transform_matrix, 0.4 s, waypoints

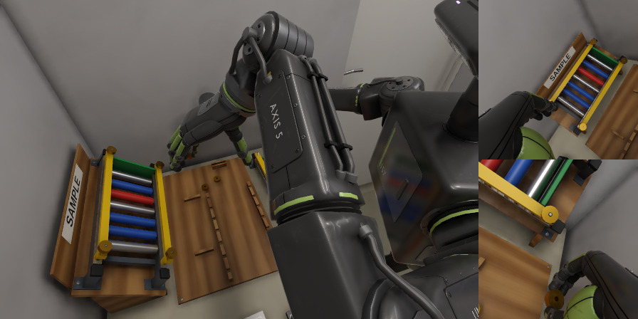R 680 -273 108, 0 0 -100, 96 27 0, 19, tips 15 31 124, 24 64 125, 6 65 125, -10 40 58, -21 40 53. L 456 90 459, 0 0 -100, -100 0 0, 96, tips 15 12 123, 21 -106 124, 4 -106 125, -13 -107 122, -28 -104 102. Base. Camera 343 417 782, 15 -70 -70, -99 -14 -6
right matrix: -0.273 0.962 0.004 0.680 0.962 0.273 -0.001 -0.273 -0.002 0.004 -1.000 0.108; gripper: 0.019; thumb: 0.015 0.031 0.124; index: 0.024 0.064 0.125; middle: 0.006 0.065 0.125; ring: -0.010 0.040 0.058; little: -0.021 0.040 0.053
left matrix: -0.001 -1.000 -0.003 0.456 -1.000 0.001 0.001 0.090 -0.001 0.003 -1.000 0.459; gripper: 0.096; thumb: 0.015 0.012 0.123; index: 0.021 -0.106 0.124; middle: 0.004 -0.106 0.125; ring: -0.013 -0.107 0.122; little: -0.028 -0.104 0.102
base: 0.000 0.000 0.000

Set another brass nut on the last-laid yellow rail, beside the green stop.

right matrix: -0.380 0.925 0.005 0.660 0.925 0.380 0.000 -0.285 -0.002 0.004 -1.000 0.130; gripper: 0.005; thumb: 0.016 0.050 0.118; index: 0.023 0.055 0.122; middle: 0.006 0.056 0.122; little: -0.021 0.040 0.052
left matrix: -0.001 -1.000 -0.002 0.455 -1.000 0.001 0.000 0.090 0.000 0.002 -1.000 0.459
